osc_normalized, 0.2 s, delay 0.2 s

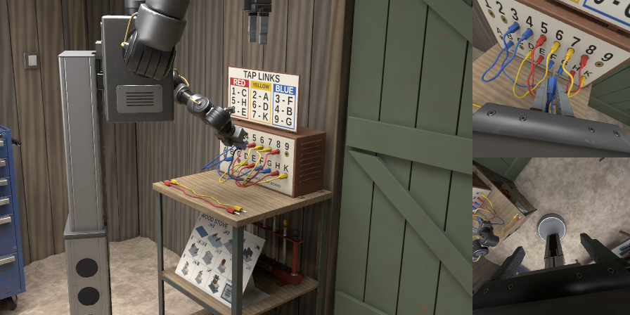R 379 -77 1444, 0 0 -100, 0 -100 0, 110. L 448 419 1012, 54 54 -64, 71 -71 -1, 17. Base. Camera 0 -1576 1510, 20 94 -26, 98 -21 2

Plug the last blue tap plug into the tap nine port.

[0.000, 0.000, 0.000, 0.000, 0.000, 0.000, -1.00, 0.227, -0.124, -0.013, -0.005, 0.013, -0.158, 0.99, 0.000, 0.000, 0.000]
